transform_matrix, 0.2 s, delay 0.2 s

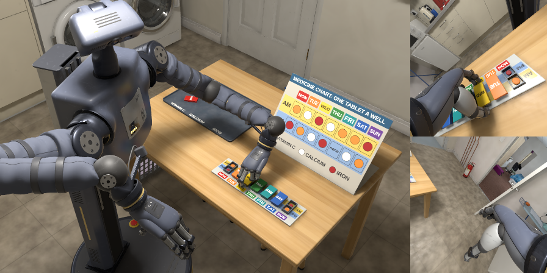R 383 -379 390, 0 0 -100, 100 0 0, 96, tips 15 -12 123, 21 106 124, 4 106 125, -13 107 122, -28 104 102. L 450 196 28, 0 0 -100, 42 91 0, 68, tips 15 -5 124, 24 -88 125, 7 -88 125, -10 -41 66, -22 -40 59. Base. Camera 661 -912 1236, -24 70 -67, 95 33 0
right matrix: 0.001 1.000 -0.001 0.383 1.000 -0.001 0.001 -0.379 0.001 -0.001 -1.000 0.390; gripper: 0.096; thumb: 0.015 -0.012 0.123; index: 0.021 0.106 0.124; middle: 0.004 0.106 0.125; ring: -0.013 0.107 0.122; little: -0.028 0.104 0.102
left matrix: -0.909 0.417 0.002 0.450 0.417 0.909 0.004 0.196 0.000 0.005 -1.000 0.028; gripper: 0.068; thumb: 0.015 -0.005 0.124; index: 0.024 -0.088 0.125; middle: 0.007 -0.088 0.125; ring: -0.010 -0.041 0.066; little: -0.022 -0.040 0.059
base: 0.000 0.000 0.000

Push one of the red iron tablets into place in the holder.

right matrix: 0.001 1.000 -0.001 0.383 1.000 -0.001 0.001 -0.380 0.001 -0.001 -1.000 0.390
left matrix: -0.909 0.417 0.002 0.457 0.417 0.909 0.004 0.193 0.000 0.005 -1.000 0.048; gripper: 0.069; index: 0.024 -0.089 0.125; middle: 0.007 -0.089 0.125; ring: -0.010 -0.040 0.065; little: -0.021 -0.039 0.060
